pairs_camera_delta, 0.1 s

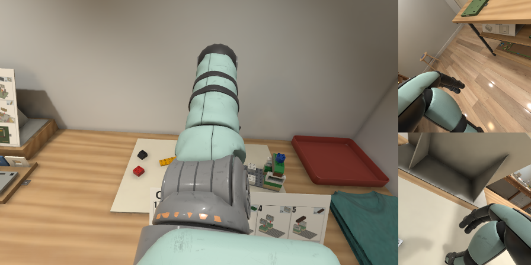R 56 130 747, 8 81 58, -39 56 -73, 43, tips 13 12 104, 20 67 105, 6 67 105. L -330 525 149, -1 79 62, 99 8 -7, 81, tips 13 10 103, 18 -89 104, 3 -89 105. Base. Head -84 38. Camera 1445, 7 -78 -62

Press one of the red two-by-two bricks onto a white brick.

R: position x=-66 y=-7 z=+0 rotation rx=+0.2 ry=+1.9 rz=+4.1 grip=+1 thumb thumb_x=+0 thumb_y=-1 thumb_z=+0 index index_x=+0 index_y=+0 index_z=+0 middle middle_x=+0 middle_y=+0 middle_z=+0 | L: position x=+0 y=+0 z=+0 rotation rx=+0.0 ry=+0.1 rz=-0.1 | base forward=+0 left=+0 turn_left=+0.0
